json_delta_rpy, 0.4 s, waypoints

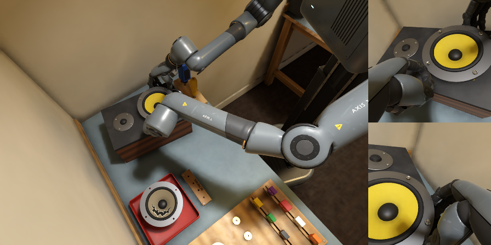R 593 -188 170, 8 21 -97, 82 -58 -6, 42, tips 10 20 123, 27 83 125, 6 74 124, -15 72 120. L 618 0 181, -36 -9 -93, -79 56 25, 0, tips 35 -77 95, 30 -110 120, 6 -40 64, -13 -38 59. Base. Camera 583 409 928, -5 -48 -87, -97 25 -9

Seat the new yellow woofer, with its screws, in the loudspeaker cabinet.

{"right": {"position": {"x": 0.9, "y": 11.4, "z": -3.4}, "rotation": {"roll": -0.1, "pitch": 1.1, "yaw": 1.0}, "grip": 0.29, "thumb": {"thumb_x": 7.3, "thumb_y": 4.7, "thumb_z": 0.2}, "index": {"index_x": -1.0, "index_y": -7.3, "index_z": -0.1}, "middle": {"middle_x": 0.0, "middle_y": 0.7, "middle_z": 0.2}, "ring": {"ring_x": -0.3, "ring_y": -0.2, "ring_z": 0.7}}, "left": {"position": {"x": -5.0, "y": -12.0, "z": 3.6}, "rotation": {"roll": -0.8, "pitch": -0.7, "yaw": -3.1}, "thumb": {"thumb_x": 0.0, "thumb_y": -0.5, "thumb_z": -0.3}, "index": {"index_x": 1.0, "index_y": -5.7, "index_z": -2.8}, "middle": {"middle_x": 0.0, "middle_y": 0.0, "middle_z": -0.1}, "ring": {"ring_x": 0.2, "ring_y": 0.0, "ring_z": -0.1}}}
